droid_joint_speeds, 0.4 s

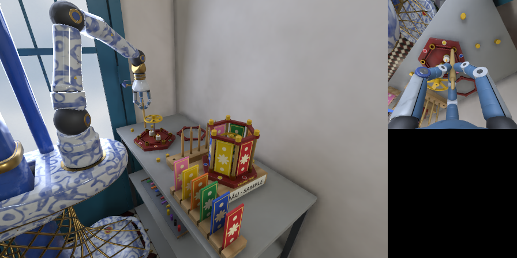R joints -58 12 -30 113 7 57 9, 394 197 183, 0 -1 -100, 96 26 0, 6, tips 0 -10 145, 10 5 146, -10 5 145. Torso joints 479. Base. Camera 55 -745 542, 52 72 -46, 81 -58 2

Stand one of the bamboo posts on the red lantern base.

[0.02, 0.05, 0.01, -0.04, 0.03, 0.00, -0.02, 1.00, 0.000, 0.000, 0.000, 0.000, 0.000, 0.000, 0.000, 0.000, 0.000, 0.000, 0.000, 0.000, 0.000]
